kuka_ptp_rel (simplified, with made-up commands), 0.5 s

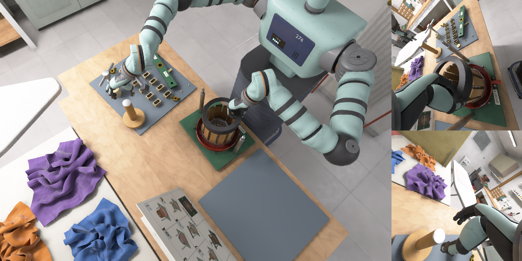R joints 96 45 -82 59 91 -88 98, 690 -242 206, 0 0 -100, 84 -54 0, 50, tips 13 8 105, 20 70 106, 5 71 105. L joints 80 50 -57 121 112 -110 67, 403 86 184, -12 35 -93, -61 71 35, 0, tips 14 -33 104, 18 -42 100, 4 -43 98. Torso joints 275. Base. Camera 800 266 952, -28 -28 -92, -77 64 4

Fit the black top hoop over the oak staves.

R: GRIP(50.3)
L: PTP_REL {A1 -3.03, A2 -1.28, A3 -1.62, A4 -0.23, A5 -4.26, A6 1.17, A7 -0.81}
